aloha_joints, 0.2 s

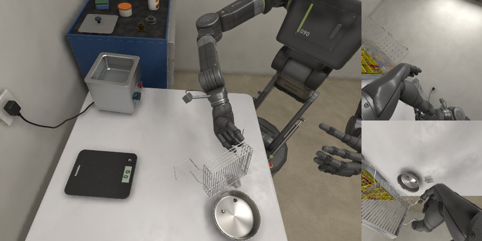R joints 70 23 -73 72 99 -44 140, 610 55 966, 30 95 2, 2 2 -100, 32, tips 14 3 124, 20 63 125, 6 38 105, -12 58 121, -28 89 109. L joints 21 20 12 103 93 -50 22, 529 214 1106, 22 -98 2, -93 -22 -31, 96, tips 15 12 123, 21 -106 124, 4 -106 125, -13 -107 122, -28 -104 102. Torso joints 301. Camera 974 141 1503, -45 -40 -80, -71 70 5
[0.364, 0.352, 0.209, 1.800, 1.623, -0.876, 0.389, 1.00, 0.015, 0.012, 0.123, 0.021, -0.106, 0.124, 0.004, -0.106, 0.125, -0.013, -0.107, 0.122, -0.028, -0.104, 0.102, 1.216, 0.396, -1.269, 1.251, 1.727, -0.768, 2.435, 0.34, 0.014, 0.003, 0.124, 0.020, 0.063, 0.125, 0.006, 0.038, 0.105, -0.012, 0.058, 0.121, -0.028, 0.089, 0.109, 0.301]

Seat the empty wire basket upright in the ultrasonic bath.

[0.363, 0.351, 0.209, 1.799, 1.623, -0.876, 0.386, 1.00, 0.015, 0.012, 0.123, 0.021, -0.106, 0.124, 0.004, -0.106, 0.125, -0.013, -0.107, 0.122, -0.028, -0.104, 0.102, 1.325, 0.477, -1.284, 1.273, 1.758, -0.988, 2.412, 0.18, 0.012, 0.013, 0.124, 0.020, 0.050, 0.121, 0.005, 0.044, 0.110, -0.011, 0.049, 0.117, -0.028, 0.089, 0.109, 0.302]
